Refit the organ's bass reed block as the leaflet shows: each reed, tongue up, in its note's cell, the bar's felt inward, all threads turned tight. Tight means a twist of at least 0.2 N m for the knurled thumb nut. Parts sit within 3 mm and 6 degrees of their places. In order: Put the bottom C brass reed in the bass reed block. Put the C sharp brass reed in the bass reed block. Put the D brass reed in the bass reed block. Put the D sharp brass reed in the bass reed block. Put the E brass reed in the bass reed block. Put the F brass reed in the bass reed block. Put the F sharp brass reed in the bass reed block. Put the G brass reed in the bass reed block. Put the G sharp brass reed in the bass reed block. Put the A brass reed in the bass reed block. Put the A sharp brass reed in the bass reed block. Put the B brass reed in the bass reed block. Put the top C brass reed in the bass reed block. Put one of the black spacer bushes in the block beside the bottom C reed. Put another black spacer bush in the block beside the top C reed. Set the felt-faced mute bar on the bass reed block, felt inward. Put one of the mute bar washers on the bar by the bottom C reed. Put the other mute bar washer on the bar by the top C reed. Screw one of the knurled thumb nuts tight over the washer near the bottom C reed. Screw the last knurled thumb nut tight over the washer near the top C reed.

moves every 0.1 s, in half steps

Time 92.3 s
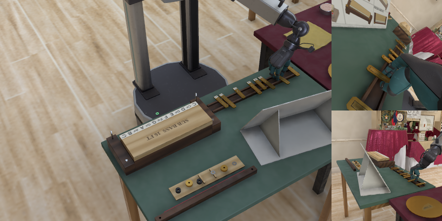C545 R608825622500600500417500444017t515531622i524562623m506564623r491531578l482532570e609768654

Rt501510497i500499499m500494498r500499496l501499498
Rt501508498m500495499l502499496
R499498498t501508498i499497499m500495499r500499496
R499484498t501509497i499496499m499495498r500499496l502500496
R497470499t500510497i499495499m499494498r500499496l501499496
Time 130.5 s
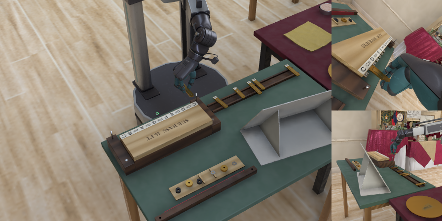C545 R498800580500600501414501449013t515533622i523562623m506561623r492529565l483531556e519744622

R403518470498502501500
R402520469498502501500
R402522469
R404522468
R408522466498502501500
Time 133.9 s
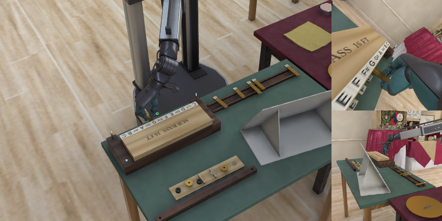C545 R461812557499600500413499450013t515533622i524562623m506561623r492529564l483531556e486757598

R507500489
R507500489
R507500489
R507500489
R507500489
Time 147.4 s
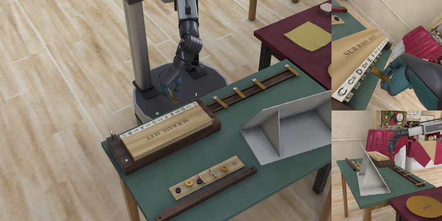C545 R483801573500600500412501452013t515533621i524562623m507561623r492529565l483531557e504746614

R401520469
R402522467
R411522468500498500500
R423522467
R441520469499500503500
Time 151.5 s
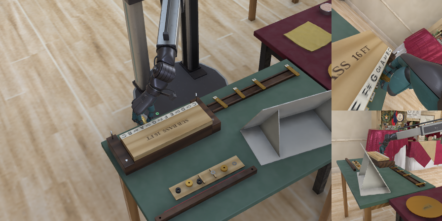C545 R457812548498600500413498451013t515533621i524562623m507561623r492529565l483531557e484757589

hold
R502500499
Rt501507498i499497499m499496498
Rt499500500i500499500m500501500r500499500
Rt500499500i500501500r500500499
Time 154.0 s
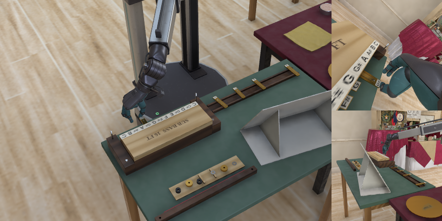C545 R448812555500600499408500462025t514528622i524568623m507568623r491532578l482532570e476757593

R522498462
R520498467
R515498473
R512498481
R509498484
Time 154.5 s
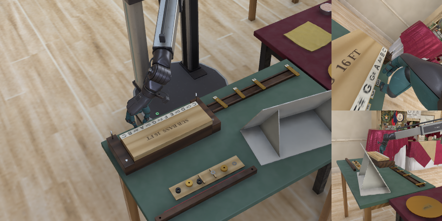C545 R452812547500600500408500462025t515528622i524568623m507568623r491532578l482532570e480757585

R507498489
hold
hold
hold
R495494510t501502500i500498500m500497500
R490486523t501503499i500499500m500498499r500500499
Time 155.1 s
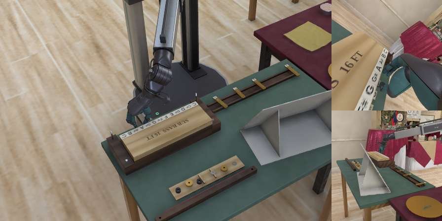C545 R453811547500600499408500462025t515528622i524567623m507568623r491532578l482532570e480756585

R488476526t501508498i499497500m500496499r500499497l501500498
R496470523t501513496i499494499m499494498r500499496l501499496
R509478524t500497501i500501500m500501501r499500500l500500501
R524488525t500500501i500499500m500499500r500500501l500500502
R542492531t499493502i501502500m500502501
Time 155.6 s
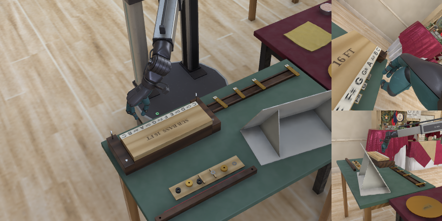C545 R454806554500600499408500462017t516533621i523565623m506564622r491531577l482532569e481751592

R560492539t499497501
R577494550l500501501
R587498555502498499500i500500501
R590500558
R592502557502498499500
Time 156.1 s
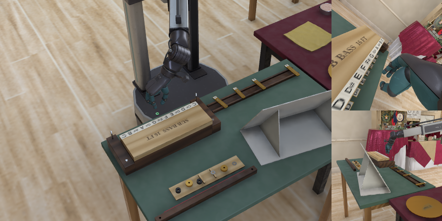C545 R474804567500600499408500461020t515530622i524565623m506565623r492531578l481532570e499749606

R592502555
R593502554502498499500
R593504554
R593504554502498499500
R593504554
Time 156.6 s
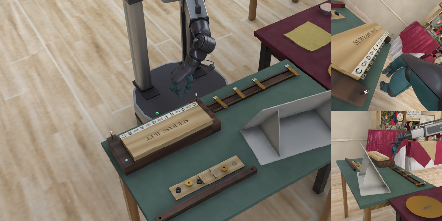C545 R499805583500600499409499459019t515530622i524565623m506565623r492531578l481532570e520749622

R593506554502498499500
R595506554
R595506552502498499500
R595506552
R595506552501498497500
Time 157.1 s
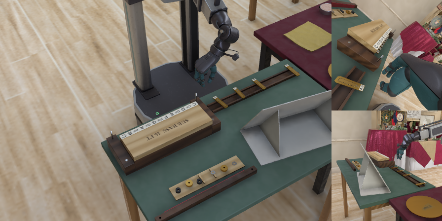C545 R525806598499600499409499458019t515530622i524565623m506565623r492531578l481532570e540750636

R593506552
R593506554502498499500
R595506554502496499500
R595506552
R595506552
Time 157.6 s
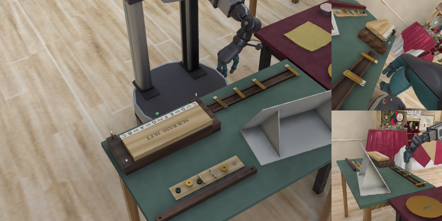C545 R548807612499600499410499456019t515530622i524565623m506565623r492531578l481532570e560751649

R596506551502498499500
R598508548
R598510544501498497500
R599510541503498497500
R601510541504498499500
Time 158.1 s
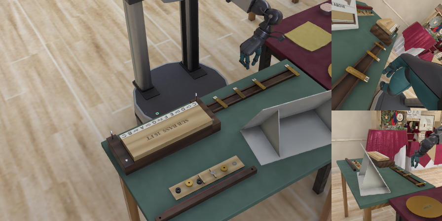C545 R577809627500600499411499455019t515530622i524565623m506565623r492531578l481532570e582753659

R602510538502498499500
R602510538
R602510538501498497500
R600510537501496497500
R589510532
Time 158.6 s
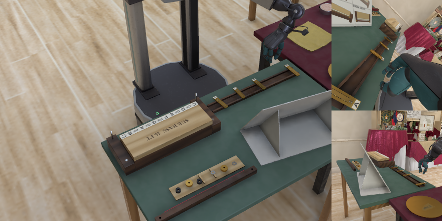C545 R602812637500600499412499453019t515530622i524565623m506565623r492531578l481532570e607756668

R577510528
R555506520502500499500
R534502511
R517502504
R506502500
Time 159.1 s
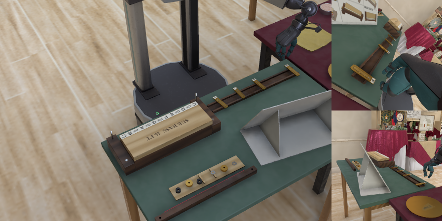C545 R617813644500600500412500452019t515530622i524565623m506565623r492531578l481532570e619757671

hold
hold
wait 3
R497498497
hold
hold
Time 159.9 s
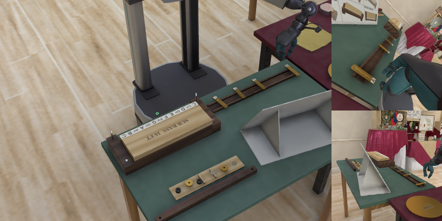C545 R617813643500600500412500452019t515530622i524565623m506565623r492531578l481532570e619757671

hold
R505506490
R509512477
R514520465
R520526458
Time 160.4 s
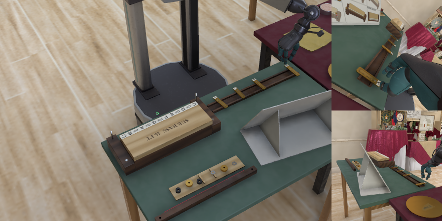C545 R620817638500600500412500452019t515530622i524565623m506565623r492531578l481532570e621759667

R522528455
R519528459
R511526472
R506524487
R502520495
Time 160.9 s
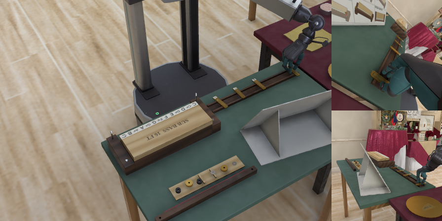C545 R624824631500600500412500452020t514530622i524565623m506565623r492531578l481532570e626766659

R499514498
R497510499
hold
hold
R499498498
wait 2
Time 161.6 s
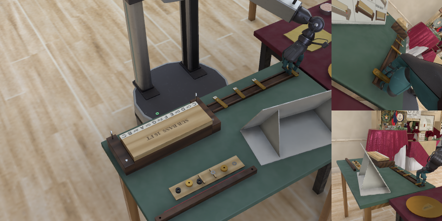C545 R624825631500600500412500452020t514530622i524565623m506565623r492531578l481532570e626768659

Rt501503500i500495499m500497500
Rt501505500i500493499m500496500
Rm500496500
Rt500499500i500501500
Rt501506498i499499500m500498499l501500500
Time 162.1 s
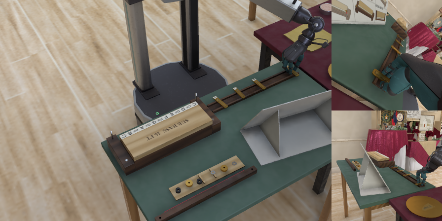C545 R624825631500600500412500452016t515531623i524561623m506562623r492531578l481532570e626768659

Rt501513496i499497499m500496498r500499496l501499497
Rt502517494i498493498m500494497l502499496
Rt502515495r500499496
R499492498i499492498m499492497r500499496l502500496
R499478498t501514495r500499496l501499496
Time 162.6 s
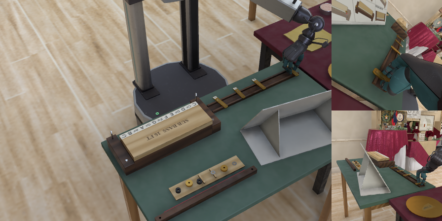C545 R624824631500600500412500452013t515533622i524562623m506561623r492530573l483531565e626767659

R497464499r500499496l501499496
R497458497m500493497r500499496l501499496
R491462493r500499496l501500496
R481470490r500499496
R466474483r500499496l500500498
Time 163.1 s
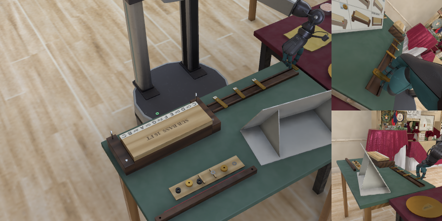C545 R621815629500600500412500452013t515533622i524561623m506561623r492528568l483530559e624759659

R447474473
R430474467r500500497l500501499
R416474459
R411474457
R406474455
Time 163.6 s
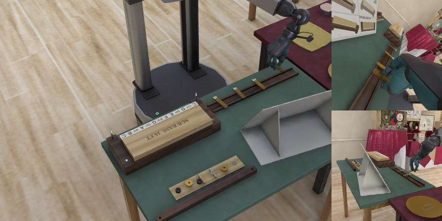C545 R600807620500600500412501452013t515533622i524561623m506561623r492528565l483531557e606753652

R406476455r500501498
R408480454
R406480455
R406480455
R406480455
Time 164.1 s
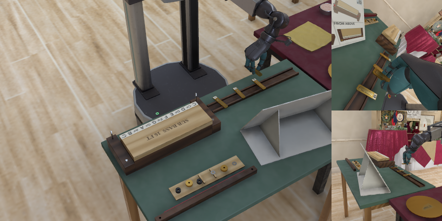C545 R577802609500600500412501452013t515533622i524561623m506561623r492529564l483531557e583747643

R406480455
R406480455
R408480456
R408482454
R407484452
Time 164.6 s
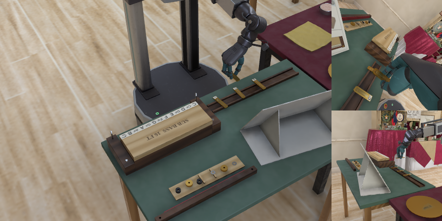C545 R548796595500600500412501452013t515533622i524561623m506561623r492529564l483531557e561743634

R412488454
R414492460
R413498462500498500500
R409506462
R403510464
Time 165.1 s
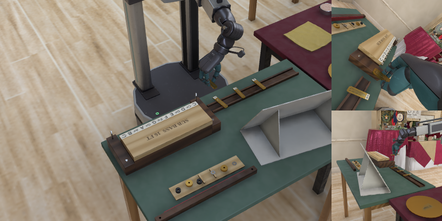C545 R524796584501600501413501451013t515533622i524561623m506562623r492529564l483531557e540741625

R401512465
R402514467
R402516467
R402516467
R402516467
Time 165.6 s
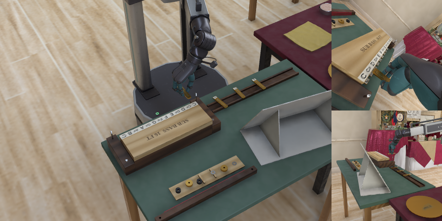C545 R496800576501600501413501451013t515533622i524561623m506562623r492529564l483531557e518744617

R404516466
R404516466
R402518467
R402518467
R405518463
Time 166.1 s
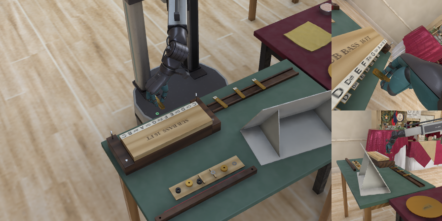C545 R472803568501600501413501451013t515533622i524561623m506562623r492529564l483531557e495748608

R407520463
R411522463
R424520465
R440518467
R460516473
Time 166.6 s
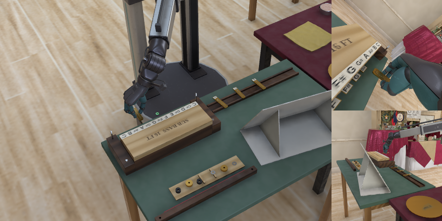C545 R448809558500600501413501451013t515533622i524561623m506562623r492529564l483531557e476753599

R478514476
R495512476
R505512479
R509510484
R508506488
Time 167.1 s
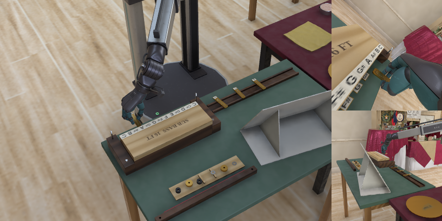C545 R447812552500600500412500452013t515533622i524561623m506562623r492529564l483531557e474756593

R504504494
hold
R502500499
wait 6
R503500501
hold
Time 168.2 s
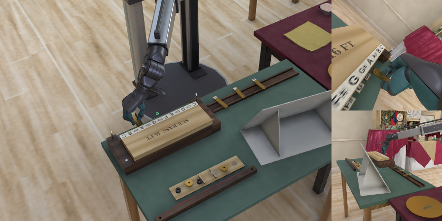C545 R448813552500600500413500452013t515533622i524561623m506562623r492529564l483531557e475757593

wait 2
R501498497
R502496493501500502500
R503496490
R504498488501498502500
R507498489
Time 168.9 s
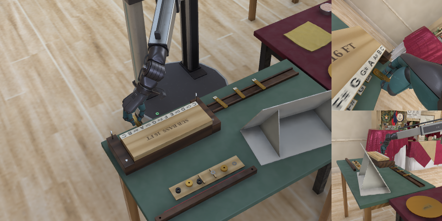C545 R448812551499600501413499451013t515533622i524561623m506562623r492529564l483531557e475757591

R507498489
R505500490
R505500492
R507500491
R507500489
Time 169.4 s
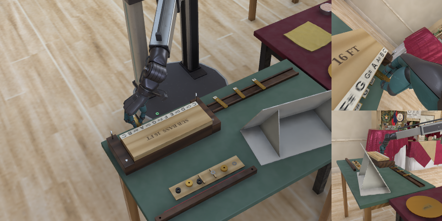C545 R450812548499600501413499451013t515533622i524561623m506562623r492529564l483531557e477757589

R507500489
R507498491
R507498491
R505500490
R503500492
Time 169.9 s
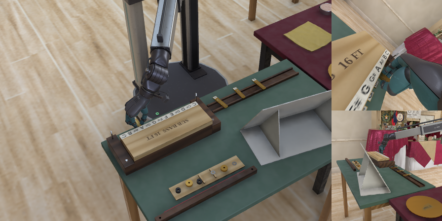C545 R451812545499600501413499451013t515533622i524562623m506561623r492529564l483531557e478757586

R503500497
hold
hold
Rt501507498i499496499m500496498
Rt499500500i500499500m500501500r500500499
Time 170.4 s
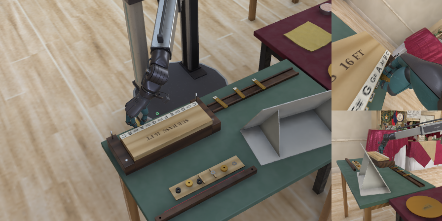C545 R451812545499600501413499451014t515533622i524562623m506562623r492529564l483531557e478757586

Rt500499500i500501500r500500499
Rr499500500
Rt500499500i500501500m500501500r499500500
Ri500503500r500500499
Rt500496500i500504500m500504500r501500500
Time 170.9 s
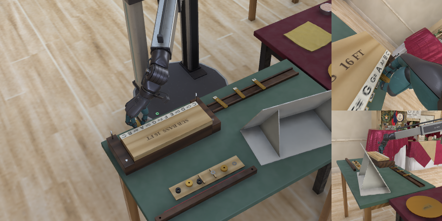C545 R451812545499600501413499451018t515531622i524565623m506564623r492529564l483531557e478757586

Ri500504500
Ri500501500m500503500r500500503l500500504
Rr499501506
Ri500500499m500501500l499500508
Rl500499507
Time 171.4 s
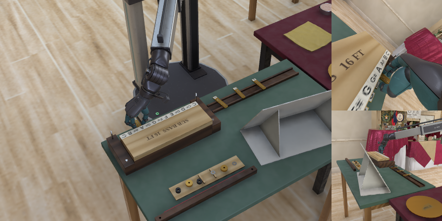C545 R451812545499600501413499451025t515527622i524566623m506567623r492529570l482531562e478757586

R498500505i500501500r499501503l500501507
R490500519r499501503l500501506
R481500535r499501503l500502504
R474500550r500501503
R468500551500504500500r500500502l501501502
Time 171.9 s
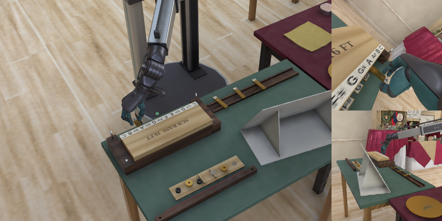C545 R446812554499600500413499451025t515527622i524568623m506568623r491531576l481532569e475757593

R466502539500510500500r500500502
R471504520500514500500
R477504500497518499500
R486504486497514499500
R500502478500506500500
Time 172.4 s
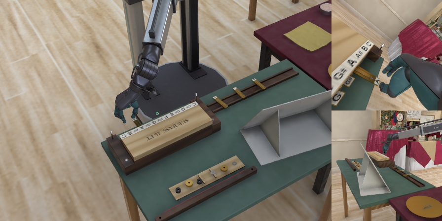C545 R440813556500600499407500462025t515527622i524568623m506568623r491531578l482532570e470757595

R513500473
R518498469
R521496464
R522496462t502499500
R521496466
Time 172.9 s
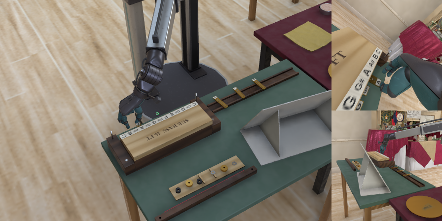C545 R445812547500600499407499462026t515527622i524568623m506568623r491531578l482532570e473757586

R515496473t501500500
R511498479
R509498484
R507498491
R505500496
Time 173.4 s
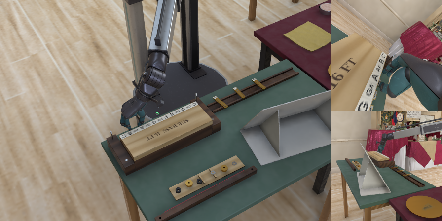C545 R447812543500600499407499462025t515527622i524568623m506568623r491531578l482532570e476757581

hold
hold
R495496508
R488488519
R488472524
R490458519
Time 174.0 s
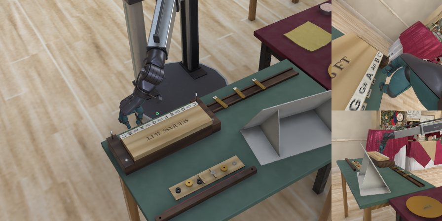C545 R445809546500600499407499462025t515527622i524568623m506568623r491531578l482532570e474754585

R495462510
R499472503
R502484499
hold
hold
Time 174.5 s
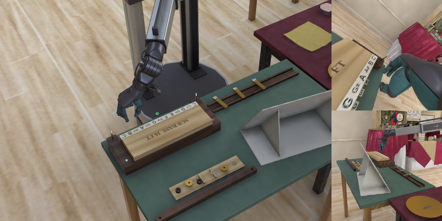C545 R445802548500600499407499462025t515527622i524568623m506568623r491531578l482532570e474748586

hold
Rt500499500i500502500
Rt499491502i498511501m499493497
R499500498t500478502i496524499m499483488
Rt500470501i493530496m499477477
Rt501472499i494524495m500478474
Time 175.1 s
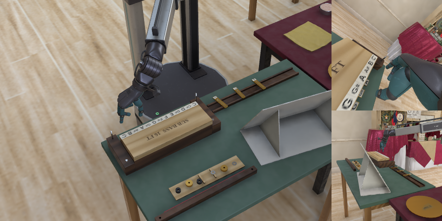C545 R445802547500600499407499462048t515508624i520590623m505551611r491531578l482532570e474749586

Rt500482498i495514496m501486480
Rm501493487
Rt500497499m501497492
hold
R508500505t500503500i500497501
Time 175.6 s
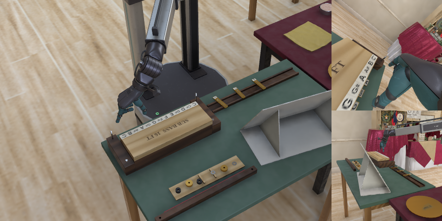C545 R445802548500600499407499462065t515490622i515603618m506537588r491531578l482532570e474749586

R520500514t500507500i500494502
R537502524t500510500i500491503
R554502535500498500500t500510500i500490503
R569502547500496500500t500510499i500489502
R579504556502494499500t500511500i500489502
